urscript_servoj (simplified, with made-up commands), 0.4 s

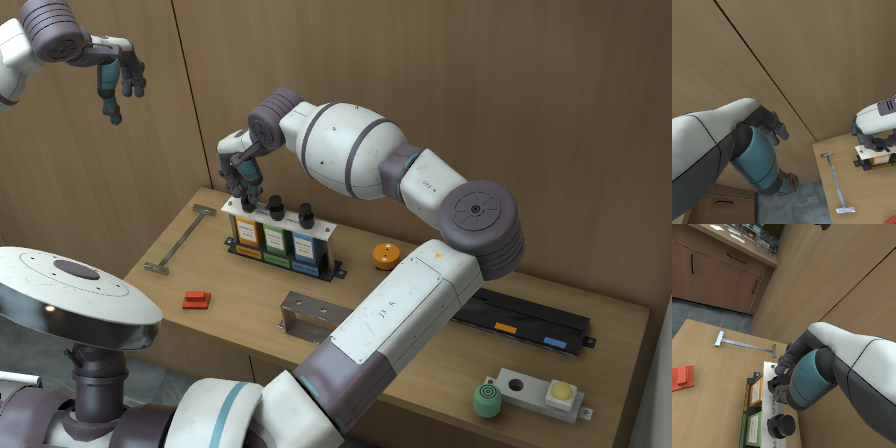R joints -31 139 76 104 101 -51 10, 753 -24 168, 0 0 -100, 60 80 0, 18, tips 21 36 153, 34 73 155, 9 75 154. L joints 154 48 -83 103 84 -92 55, 740 178 375, 0 0 -100, -100 0 0, 64, tips 21 -16 153, 34 -100 155, 9 -100 155. Torso joints 277. Camera -487 -535 1301, 70 19 -68, 20 -98 -7
right: servoj([-0.5345, 2.4270, 1.3345, 1.8199, 1.7693, -0.8924, 0.1741])
right: rq_move(217)
right: set_thumb([0.021, 0.036, 0.153])
right: set_index([0.034, 0.073, 0.155])
right: set_middle([0.009, 0.075, 0.154])
left: servoj([2.6855, 0.8318, -1.4406, 1.8039, 1.4642, -1.6036, 0.9636])
left: rq_move(118)
left: set_thumb([0.021, -0.016, 0.153])
left: set_index([0.034, -0.100, 0.155])
left: set_middle([0.009, -0.100, 0.155])
set_torso([0.277])

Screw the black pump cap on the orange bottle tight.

right: rq_move(255)
right: set_thumb([0.022, 0.047, 0.151])
right: set_index([0.033, 0.069, 0.153])
right: set_middle([0.008, 0.071, 0.152])
left: rq_move(117)
left: set_thumb([0.021, -0.015, 0.153])
